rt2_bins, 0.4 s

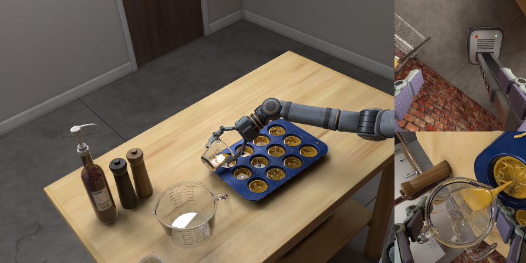R 649 -451 99, 79 40 -46, -57 19 -80, 86. L 308 301 412, 0 0 -100, 0 -100 0, 106. Camera 495 649 1117, 15 -75 -64, -99 -11 -11

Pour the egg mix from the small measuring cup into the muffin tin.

0 129 129 129 118 137 128 72 128 128 128 128 128 128 0
